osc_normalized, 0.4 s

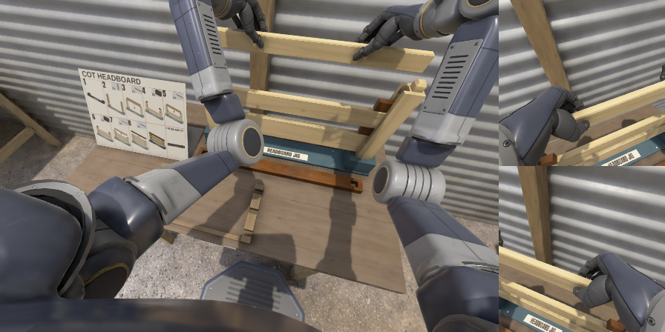R 651 -115 1127, 12 47 -87, 99 2 15, 11, tips 17 34 124, 21 60 125, 5 59 125, -12 59 122, -27 59 109. L 648 126 1128, 14 -47 -87, -99 0 -16, 11, tips 15 -36 123, 20 -62 125, 3 -61 124, -12 -61 121, -28 -61 109. Base. Camera 104 18 1378, 53 14 -84, 25 -97 0

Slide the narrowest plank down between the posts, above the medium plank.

[0.011, 0.001, -0.058, 0.000, 0.000, 0.000, 1.00, 0.000, 0.000, 0.000, 0.000, 0.000, 0.000, 0.000, 0.000, 0.000, 0.000, 0.000, 0.000, 0.000, 0.000, 0.000, 0.004, 0.001, -0.056, 0.000, 0.000, 0.000, 1.00, 0.000, 0.000, 0.000, 0.000, 0.000, 0.000, 0.000, 0.000, 0.000, 0.000, 0.000, 0.000, 0.000, 0.000, 0.000, 0.000, 0.000, 0.000]
